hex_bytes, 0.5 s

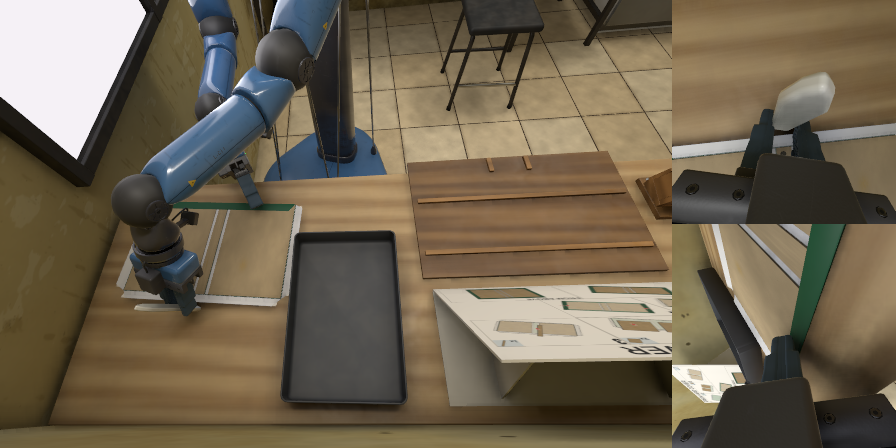R -234 604 393, 38 49 -79, -21 87 44, 0. L -332 564 156, -14 91 -40, -94 1 33, 23. Base. Camera 620, -8 88 48, 100 9 0

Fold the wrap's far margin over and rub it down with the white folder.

80181B813800800800FFF7A68227AA7FF7EE7FDFFF800800800
